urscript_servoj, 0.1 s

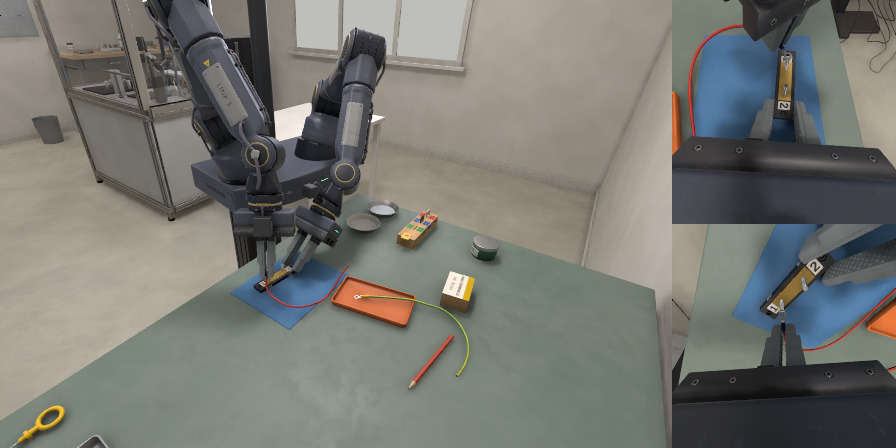R joints 10 27 -5 114 -64 29 80, 454 -354 52, 24 -24 -94, 67 74 -1, 4. L joints -37 71 -1 83 73 23 61, 436 -278 20, 3 -74 -67, -100 -4 0, 24. Torso joints 538. Camera 934 -650 489, -60 61 -51, 70 71 2
servoj([0.1759, 0.4747, -0.0851, 1.9981, -1.1106, 0.5077, 1.4033]) # right
rq_move(246) # right
servoj([-0.6445, 1.2420, -0.0152, 1.4474, 1.2759, 0.3936, 1.0574]) # left
rq_move(200) # left
set_torso([0.538])

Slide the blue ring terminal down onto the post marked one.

servoj([0.1771, 0.4783, -0.0885, 1.9979, -1.1155, 0.5025, 1.4069]) # right
rq_move(255) # right
rq_move(255) # left
